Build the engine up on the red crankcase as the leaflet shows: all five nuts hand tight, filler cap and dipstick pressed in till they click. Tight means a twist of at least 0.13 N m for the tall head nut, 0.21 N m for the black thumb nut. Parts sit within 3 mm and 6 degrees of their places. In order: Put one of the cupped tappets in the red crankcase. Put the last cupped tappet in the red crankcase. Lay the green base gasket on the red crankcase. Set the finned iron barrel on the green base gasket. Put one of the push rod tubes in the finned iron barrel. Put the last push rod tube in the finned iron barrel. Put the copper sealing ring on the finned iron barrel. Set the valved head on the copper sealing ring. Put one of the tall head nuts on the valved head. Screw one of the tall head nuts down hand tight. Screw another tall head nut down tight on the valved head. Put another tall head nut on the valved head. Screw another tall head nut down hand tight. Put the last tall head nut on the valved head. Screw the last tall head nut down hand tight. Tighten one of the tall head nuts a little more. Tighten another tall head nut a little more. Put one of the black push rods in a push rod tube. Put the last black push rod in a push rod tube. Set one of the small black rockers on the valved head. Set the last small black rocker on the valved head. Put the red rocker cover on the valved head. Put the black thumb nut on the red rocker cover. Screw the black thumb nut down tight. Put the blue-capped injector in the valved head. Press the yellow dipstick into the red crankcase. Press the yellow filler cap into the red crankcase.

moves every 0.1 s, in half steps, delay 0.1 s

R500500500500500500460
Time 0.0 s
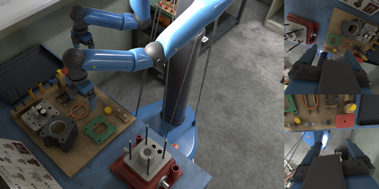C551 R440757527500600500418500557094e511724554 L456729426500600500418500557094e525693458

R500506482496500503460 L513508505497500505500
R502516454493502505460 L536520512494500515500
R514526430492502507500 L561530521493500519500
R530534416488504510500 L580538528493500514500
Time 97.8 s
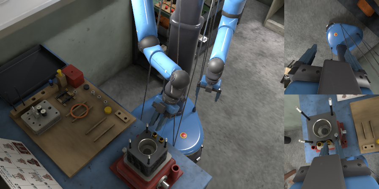C551 R526758419462583459426500567024e520729513 L599803495500600500406500535094e624719567

R442532581509502491540
R431536572508502493540
R427538563510500494540
R425538558513500489540
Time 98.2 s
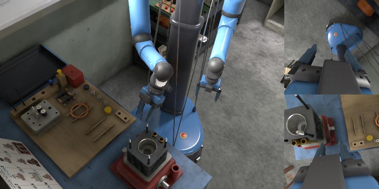C551 R512764435467588465426500568053e512735528 L599803496500600500406500535094e624719568

R423536557516500486534
R422536554516500486500
R419536552515500485500
R417536552514500487500
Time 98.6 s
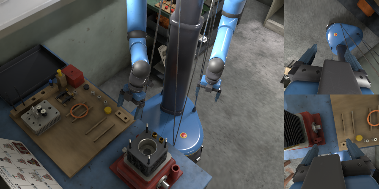C551 R493774448479595476426500567094e505738540 L599803496500600500406500535094e624719567

R417536552513500489500
R418536550513500489500
R418536550514502489500
R419534548514502491500
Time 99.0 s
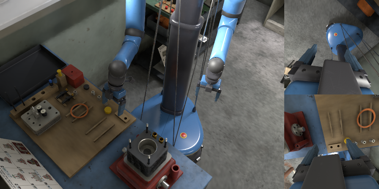C551 R474782459488598486426500567094e502738543 L599803496500600500406500535094e624719568

R417534547512500490500
R416534549512500490500
R416534549512500490500
R417532547512500490500
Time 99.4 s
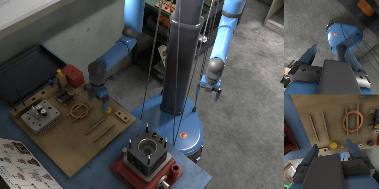C551 R455789469496600495426500567094e498738541 L599803496500600500406500535094e624719568

R417534547512500490500
R422536545512500490500
R430538540512500490500
R452538527
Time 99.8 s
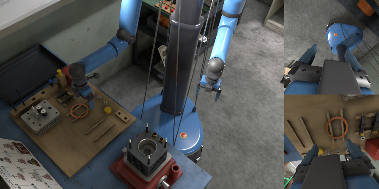C551 R440797478503600503426501567094e492737537 L599803496500600500406500535094e624719568

R477536513503500499500
R494526503
R500516500
R500508500
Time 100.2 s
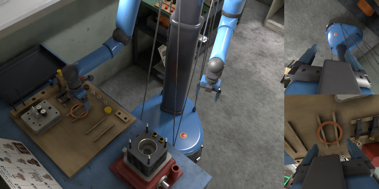C551 R435803481505600505426500567094e488735534 L599803496500600500406500535094e624719567

R500504500
R500502500
hold
hold
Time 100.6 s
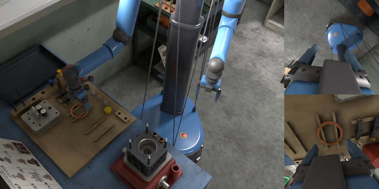C551 R435805481505600505426500567094e488735534 L599803496500600500406500535094e624719567

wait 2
R505508503
R511516506
R509524505
R505530503
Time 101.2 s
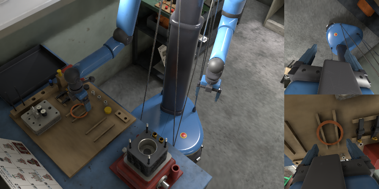C551 R437807481505600505426500567094e489736535 L599803495500600500406500535094e624719567

R502530501
R500526500
R497514496
R496504495
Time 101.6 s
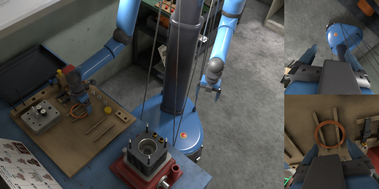C551 R437813482505600505426500567094e488736535 L599803496500600500406500535094e624719567

R492500494
R494500495
R496498495502502501500
hold
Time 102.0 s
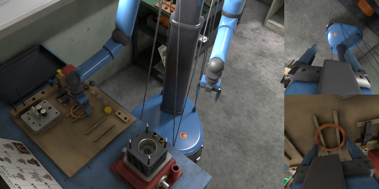C551 R436813480504600505426500567094e487735533 L599803496500600500406500535094e624719567

R500500500500500500500
R502500501500500500492
hold
hold
hold
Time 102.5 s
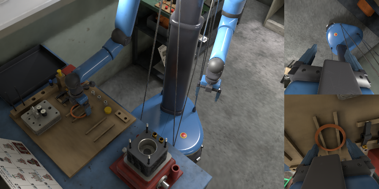C551 R436813480504600506427499568094e487735533 L599803496500600500406500535094e624719567

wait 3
R500500500500500500494
hold
hold
R505476496
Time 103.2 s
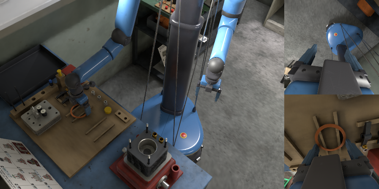C551 R436813480504600506427499568090e487735533 L599803496500600500406500535094e624719567

R513452489
R530440473
R548436455
R558436445
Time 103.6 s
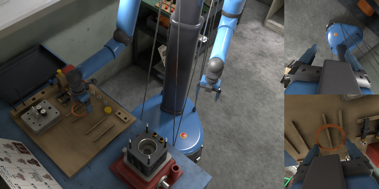C551 R442801474504600505427499568090e490736533 L599803496500600500406500535094e624719567

R563438440
R564438438
R564438438
R565438439
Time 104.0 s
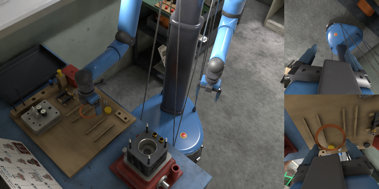C551 R456788461504600506427499568090e492735528 L599803495500600500406500535094e624719567

R566438437
R564438437496500500500
R564438437491500500500
R563438436488500501500
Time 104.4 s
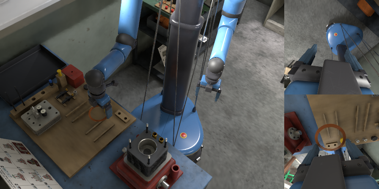C551 R471774448503600502427501568090e494733521 L599803495500600500406500535094e624719567

R563438436487500502500
R565440435486500502500
R565438435486500502500
R565440435487500500500
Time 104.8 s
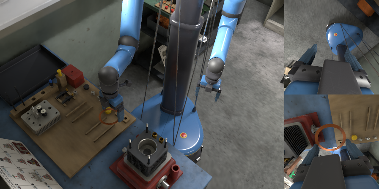C551 R485760434502600492427506568090e498730512 L599803496500600500406500535094e624719567

R566442433489500499500
R568444434492500498500
R568444434493502496500
R570448435496502495500
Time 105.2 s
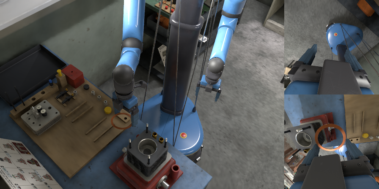C551 R499750422503599487427511567090e501725504 L599803495500600500406500535094e624719567

R570452435500500496500
R573468434505498498500
R573488434509498500500
R562516446512500499500
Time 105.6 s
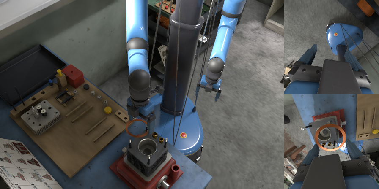C551 R515741407505599489427511568090e507714490 L599803496500600500406500535094e624719567

R544540462512500499500
R523556482512500499500
R504562497511500501500
R495560504512500499500
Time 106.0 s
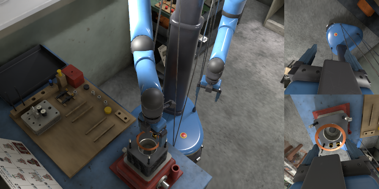C551 R524751400504600499427504568090e512704480 L599803495500600500406500535094e624719567

R497552505512498499500
R499536502
R499520502502500501500
R499510502
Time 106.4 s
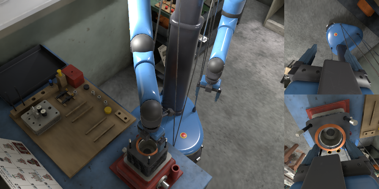C551 R523760401504600505427499568090e512700477 L599803495500600500406500535094e624719567

R499506502
hold
R500500500
hold
